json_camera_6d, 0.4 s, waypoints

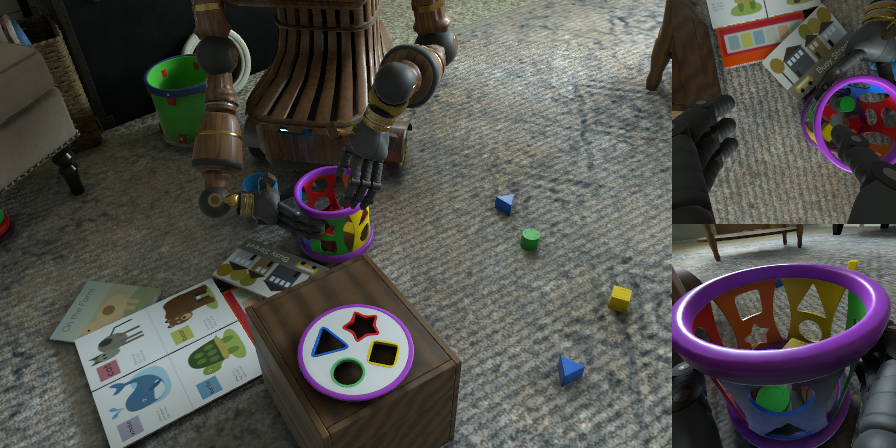R -52 -40 1471, 98 5 19, 11 66 -74, 126, tips 0 -82 141, 23 83 142, 0 77 145, -23 77 145. L 25 -80 1254, -36 76 54, -24 -63 74, 90, tips 0 55 145, 23 -52 147, 0 -53 147, -23 -53 147. Camera 1070, -8 -74 -67
{"right": {"position": [-0.052, -0.040, 1.471], "rotation": [0.163, -0.747, -0.645, 0.115, 0.663, -0.740], "gripper": 0.126, "thumb": [0.000, -0.082, 0.141], "index": [0.023, 0.083, 0.142], "middle": [0.000, 0.077, 0.145], "ring": [-0.023, 0.077, 0.145]}, "left": {"position": [0.025, -0.080, 1.254], "rotation": [-0.902, -0.136, -0.409, -0.239, -0.631, 0.738], "gripper": 0.090, "thumb": [0.000, 0.055, 0.145], "index": [0.023, -0.052, 0.147], "middle": [0.000, -0.053, 0.147], "ring": [-0.023, -0.053, 0.147]}}

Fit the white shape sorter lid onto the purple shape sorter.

{"right": {"position": [-0.052, -0.040, 1.471], "rotation": [0.163, -0.748, -0.644, 0.116, 0.662, -0.740], "gripper": 0.126, "thumb": [0.000, -0.075, 0.144], "index": [0.023, 0.079, 0.144], "middle": [0.000, 0.074, 0.146], "ring": [-0.023, 0.073, 0.146]}, "left": {"position": [0.026, -0.043, 1.171], "rotation": [-0.816, -0.012, -0.577, -0.476, -0.551, 0.685], "gripper": 0.090, "thumb": [0.000, 0.055, 0.145], "index": [0.023, -0.053, 0.147], "middle": [0.000, -0.053, 0.147], "ring": [-0.023, -0.053, 0.147]}}
